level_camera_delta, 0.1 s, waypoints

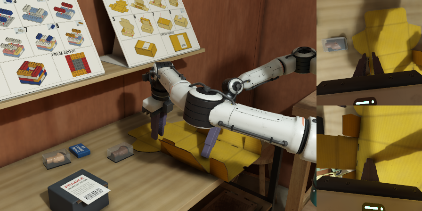R 171 601 1053, -38 83 -42, 55 56 62, 0. L 3 550 1105, -6 97 24, 68 -14 72, 20. Base. Camera 618, 0 37 93, 100 -1 0

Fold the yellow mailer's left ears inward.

R500508500500500499500 L500500501502500500480 B500500500
